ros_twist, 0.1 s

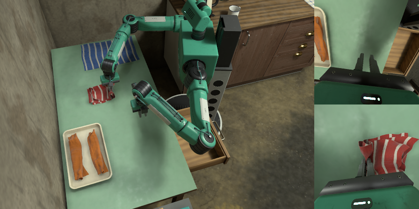R 586 157 837, 6 2 -100, 92 39 6, 4. L 358 471 1012, 0 -5 -100, -95 -30 1, 18. Base. Camera 298 1247 2139, -1 -60 -80, -100 -1 2

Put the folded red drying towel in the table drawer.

right_twist: {linear: {x: 0.058, y: 0.016, z: 0.121}, angular: {x: -0.03, y: 0.07, z: -0.22}}
right_gripper: {position: 0.006}
left_twist: {linear: {x: 0.000, y: 0.000, z: 0.000}, angular: {x: 0.00, y: 0.00, z: 0.00}}
left_gripper: {position: 0.018}
cmd_vel: {linear: {x: 0.000, y: 0.000}, angular: {z: 0.00}}
